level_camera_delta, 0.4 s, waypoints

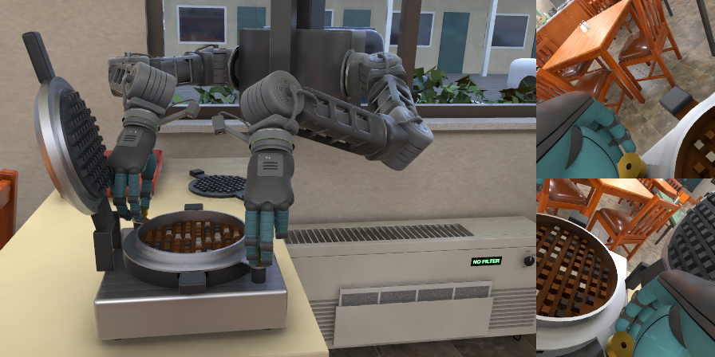R -216 296 771, 0 100 0, -19 0 -98, 29, tips 16 25 124, 24 68 125, 7 68 125, -10 42 57. L -6 295 614, 1 100 0, 1 0 100, 29, tips 16 -24 124, 24 -68 125, 5 -68 125, -10 -42 56. Base. Camera 1261, 1 29 96, 100 -2 0

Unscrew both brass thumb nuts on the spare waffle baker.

R501499500500589499501t500500500i500500500m500500500r500499503 L499498500501590500499t500499500i500500500m500501500r500500502 B500500500
